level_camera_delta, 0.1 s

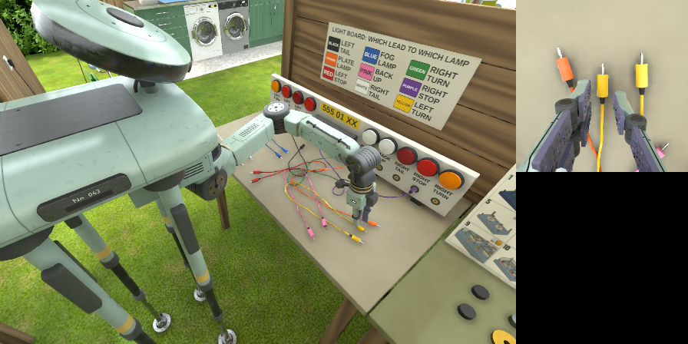R 335 690 508, 19 98 -8, -72 9 -69, 24. Base. Camera 1559, -1 68 73, 100 1 0

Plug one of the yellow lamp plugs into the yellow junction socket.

R501522501 B500500500
